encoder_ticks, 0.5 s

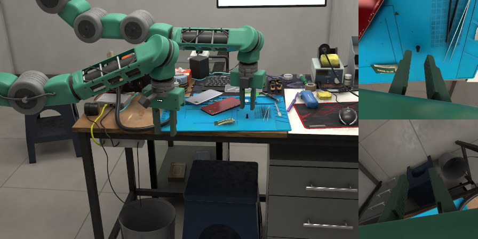R joints -15 -14 80 44 123 143 57, 473 -107 96, -1 -1 -100, -99 14 0, 38. L joints 0 48 28 14 35 -110 116, 663 233 39, 0 0 -100, 99 -16 0, 24. Torso joints 197. Base. Camera 859 -1281 707, -25 87 -42, 96 26 -5
1872,1892,2962,2543,3450,3679,2696,38,2045,2598,2361,2206,2451,801,3371,24,197,0,0,2048

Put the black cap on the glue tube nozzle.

1763,2168,2768,2400,3546,3549,2575,38,2046,2590,2369,2210,2452,801,3370,24,197,0,0,2048
